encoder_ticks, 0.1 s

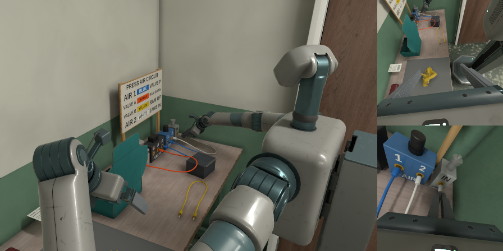R joints 60 50 -68 46 -111 28 -19, 846 -650 847, 73 -15 -66, 16 -91 38, 7. L joints 9 73 35 125 126 -102 153, 365 386 1186, 17 -62 -77, -97 -26 0, 128. Torso joints 730. Base. Camera -89 813 1649, 49 -78 -39, -84 -54 5
2736,2616,1270,2573,782,2367,1833,7,2148,2874,2444,3468,3483,893,3786,128,730,0,0,2048

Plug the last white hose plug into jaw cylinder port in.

2739,2593,1279,2533,815,2350,1788,9,2149,2877,2437,3466,3480,897,3782,128,730,0,0,2048
